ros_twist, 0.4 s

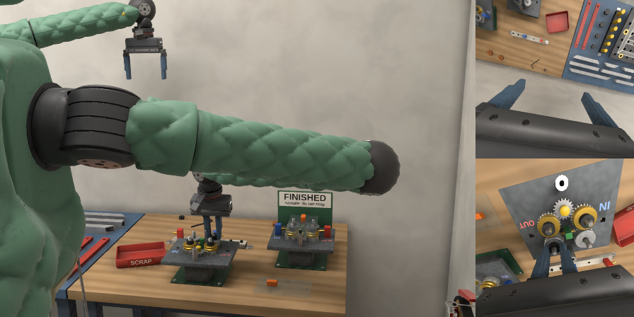R 629 -294 113, 18 0 -98, 0 100 0, 20. L 901 -17 539, 0 0 -100, 0 100 0, 110. Base. Camera -766 -657 718, 95 19 -26, 19 -98 -3

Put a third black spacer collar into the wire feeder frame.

right_twist: {linear: {x: 0.000, y: 0.000, z: -0.002}, angular: {x: 0.01, y: 0.00, z: 0.00}}
right_gripper: {position: 0.033}
left_twist: {linear: {x: 0.000, y: 0.000, z: 0.000}, angular: {x: 0.00, y: 0.00, z: 0.00}}
left_gripper: {position: 0.110}
cmd_vel: {linear: {x: 0.000, y: 0.000}, angular: {z: 0.000}}
